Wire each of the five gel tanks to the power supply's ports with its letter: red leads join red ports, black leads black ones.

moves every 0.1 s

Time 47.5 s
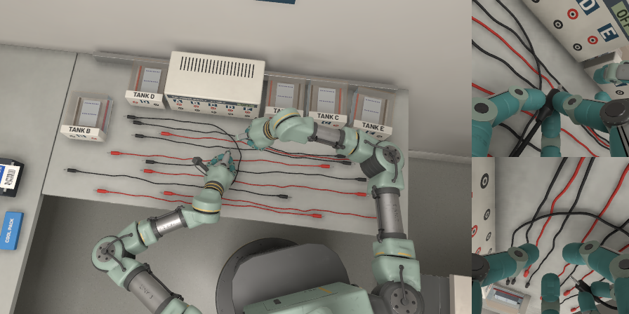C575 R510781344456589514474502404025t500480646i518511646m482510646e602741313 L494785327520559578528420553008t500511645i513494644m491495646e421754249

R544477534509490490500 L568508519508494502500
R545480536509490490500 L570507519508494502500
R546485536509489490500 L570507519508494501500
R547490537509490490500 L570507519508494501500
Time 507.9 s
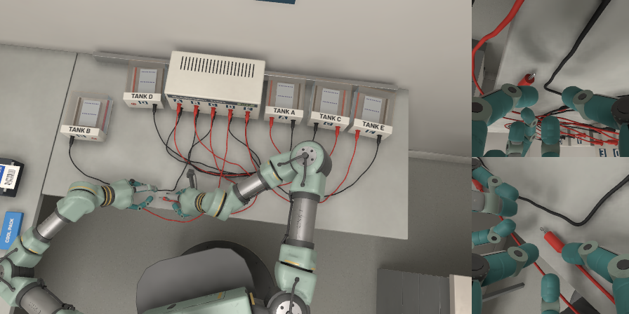C575 R450798293432572515570570485025t500479647i518510647m482510646e549727309 L428797299561577520437532571025t500521646i518489647m482490647e348757233

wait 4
L502499500
hold
hold
hold
L501498499
hold
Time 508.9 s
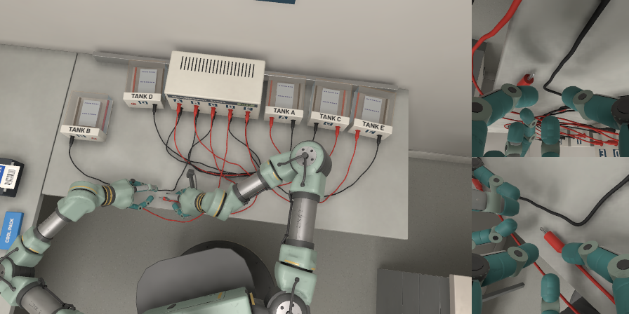C575 R450798293432572515570570485025t500479647i518510647m482510646e549727309 L429797300561577520437532571025t500521646i518489647m482490647e349757234

hold
R496506500 L508505501
R492512501 L514511503
R489516502 L518514503
R489515502 L516513503500499499500
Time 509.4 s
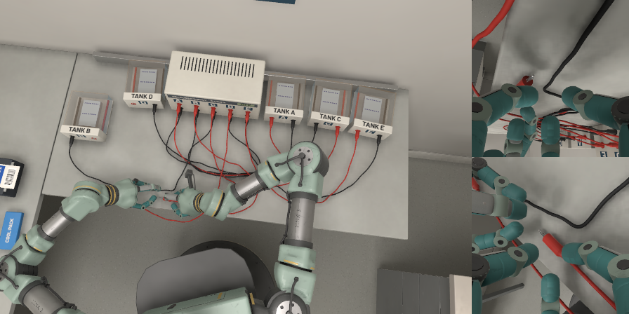C575 R448801294432572515570569485025t500479647i518510647m482510646e547730309 L432800301561577520437532571025t500521646i518489647m482490647e350759235

R490512502 L512511502
R492510501 L507510500
R493508500 L503508500
R494506500t500504500i496498500m503498500 L501507499
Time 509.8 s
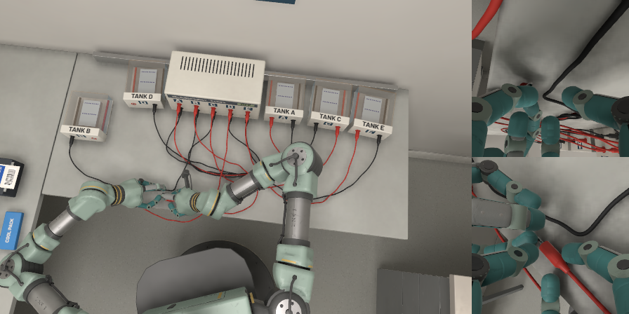C575 R445804295432572515570569485025t500479647i518510647m482510646e544733309 L434803301562576520437533570025t500521646i518489647m482490647e352761236

R496504500t500505500
R498503500t500505500i495497500m504498500 L501502499
R500502499t500505500i495497500m504498500
R501502499t500505500i495498500m504498500
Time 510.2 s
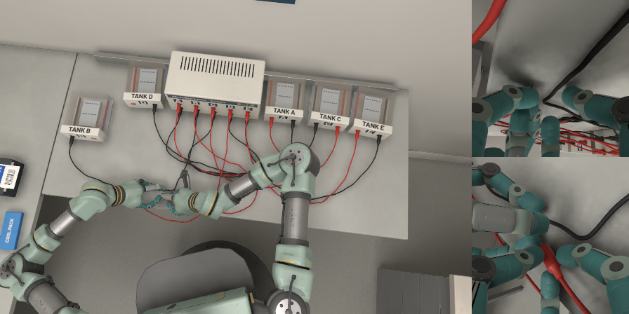C575 R444806295432572515570570485014t500485647i513507647m486508646e543735309 L434804301562576520437533570024t500521646i517490646m482490647e352762236

R501502499t500505500i499500500m504498501
Rt500501500i498500499m501501500 Li502500501
Rt500505497i492497496m506498497
Rt500509494i486494492m511495493
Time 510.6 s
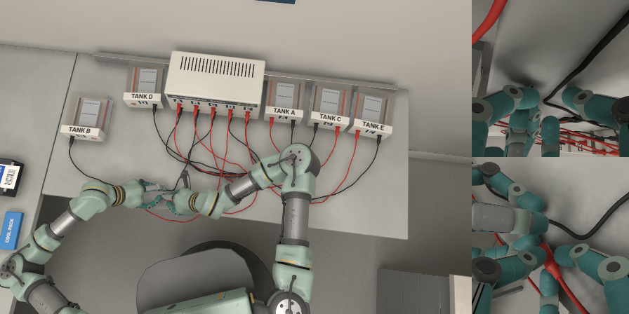C575 R444806295432572515570570485011t500487647i512505647m487506646e543735309 L434804301562576520437533570024t500521646i516490646m482490647e352762236

Rt500512493i484492490m515494491 Li503500501
Ri484493491m514494492
Ri485493492
Rt500510495 Li504500502
R501498499500501500500 L499498500
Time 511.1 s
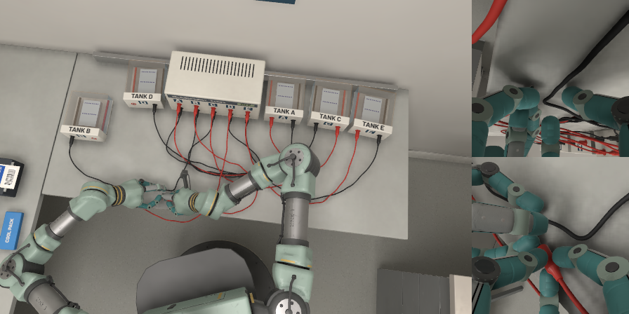C575 R444806295432572515570570485008t500489646i511505646m488505645e543735309 L434804301562576520437533570024t500521646i516490646m482490647e352762236

R501489500501505500500 L491492502501503501500
R500478500502509501500 L483483505502506501500i504500501
R498470503504515503500 L479472510504510502500
R496469506505520504500 L480463514505514502500i499500499
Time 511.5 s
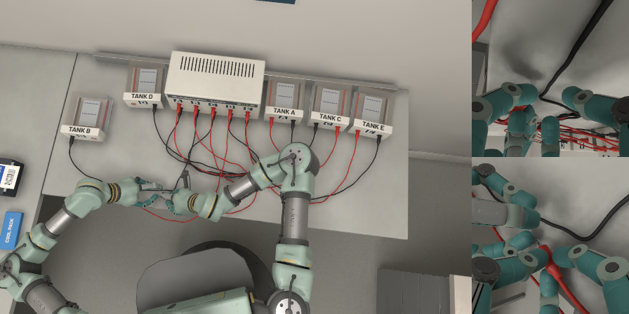C575 R443802295433571521568571481008t500489645i511505646m488506645e543734309 L430801302562577518440531574026t500520646i520490648m482490647e351759236

R494472509506524505500 L488458518506517502500
R493474512506525506500 L496456521507519502500i498500499
R492476515507526506500 L504456525507519502500
R491478516507526506500 L507458528507519503500
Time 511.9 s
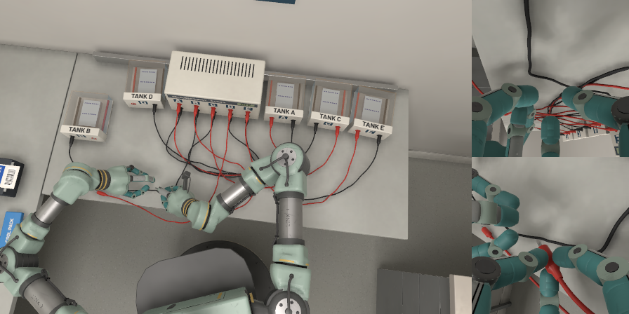C575 R442795299436566538560575471008t500489645i511505646m488506645e536737310 L427791307563577513452526584025t500520646i519490647m482490647e352753243

R490479517507526506500 L510460531507519503500
R490480518507526505500 L511463533507519503500
R490482518507526505500 L512467536507519503500
R490483518507526505500 L512472538507519503500
